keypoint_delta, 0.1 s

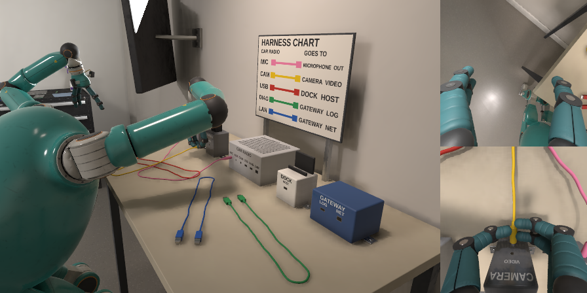R -87 391 1166, -3 100 -3, -56 1 83, 4, tips 0 -11 130, 12 9 131, -12 10 131. L -578 267 1388, 12 97 23, 89 0 -46, 126, tips 0 75 145, 12 -74 147, -12 -74 147. Base. Camera 432, 0 31 95, 100 0 0

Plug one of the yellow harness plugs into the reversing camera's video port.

R503498501496501505501501497t500509495i500493497m500491496 L500500500
